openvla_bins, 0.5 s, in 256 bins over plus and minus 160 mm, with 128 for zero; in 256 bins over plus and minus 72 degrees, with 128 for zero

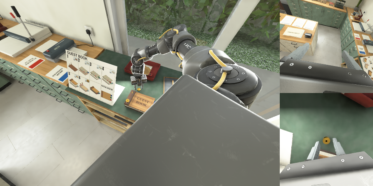R -9 -42 898, 0 56 83, 98 -16 10, 42. L -641 268 -25, -75 1 66, 44 -74 51, 110. Base. Head -46 56. Camera 755, 0 -56 -83

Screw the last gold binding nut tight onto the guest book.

128 135 139 128 128 128 98 128 128 128 128 128 128 255 128 128 128 128 128
